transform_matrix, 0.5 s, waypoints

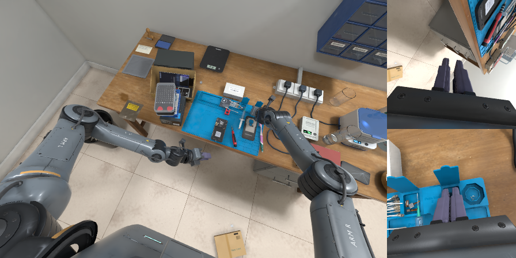R 740 -198 22, 61 0 -79, 0 -100 0, 6. L 373 -1 27, 36 -68 -64, 42 -50 76, 12. Camera 213 19 801, 34 12 -93, 34 -94 0
right matrix: 0.789 0.000 0.614 0.740 0.000 -1.000 -0.001 -0.198 0.614 0.001 -0.789 0.022; gripper: 0.006
left matrix: 0.833 0.420 0.359 0.373 0.543 -0.499 -0.675 -0.001 -0.104 0.758 -0.644 0.027; gripper: 0.012

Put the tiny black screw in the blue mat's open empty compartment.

right matrix: 0.789 0.000 0.614 0.739 0.000 -1.000 -0.001 -0.198 0.614 0.000 -0.789 0.028; gripper: 0.008
